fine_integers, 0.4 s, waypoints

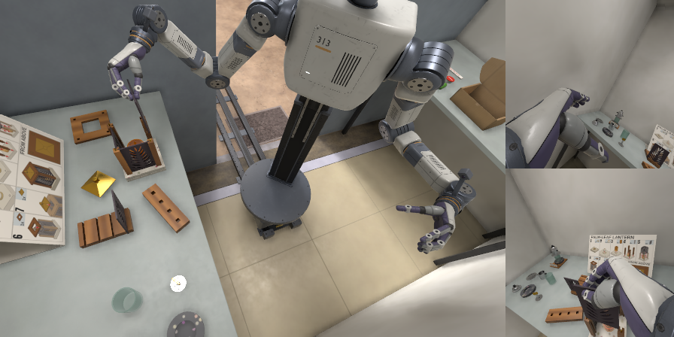R 396 -474 332, 53 53 -66, 77 -63 11, 0, tips 15 39 124, 21 54 126, 4 53 125, -13 51 122, -27 52 109. L 384 360 257, 43 -88 -19, -85 -34 -40, 96, tips 15 12 123, 21 -106 124, 4 -106 125, -13 -107 122, -28 -104 102. Base. Camera 783 -21 855, -52 -10 -85, -38 92 12
39647,-47420,33212,-23659,-11829,-11408,0,1550,3916,12439,2087,5445,12580,413,5319,12493,-1282,5101,12189,-2744,5197,10920,38373,35997,25651,15446,-14782,16549,9600,1502,1197,12309,2112,-10563,12425,396,-10617,12530,-1257,-10692,12153,-2814,-10436,10223,0,0,0

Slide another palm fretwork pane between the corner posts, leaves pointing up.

39523,-47503,22014,-23718,-12074,-12009,0,1558,4943,12108,2030,4821,12338,428,5110,12403,-1206,4920,12072,-2709,5156,10897,38414,35989,25646,15446,-14781,16548,9600,1502,1195,12310,2112,-10562,12425,396,-10616,12531,-1257,-10692,12153,-2814,-10436,10223,-4,2,-2
